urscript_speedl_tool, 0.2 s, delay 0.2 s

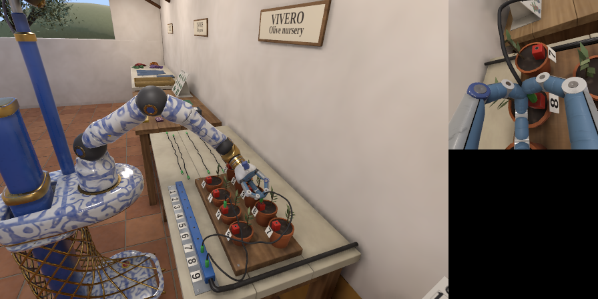R 160 527 674, 59 50 -64, -66 75 -2, 0, tips 0 -3 133, 12 0 131, -9 2 132. Base. Camera 680, 1 45 89, 100 -3 0

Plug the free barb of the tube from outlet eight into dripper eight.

speedl(in_tool([0.000, -0.003, 0.003, 0.00, 0.00, 0.00]), a=5)
rq_move(218)
set_thumb([0.000, 0.000, 0.000])
set_index([0.000, 0.000, 0.000])
set_middle([0.000, 0.000, 0.000])
set_base([0.000, 0.000, 0.00])
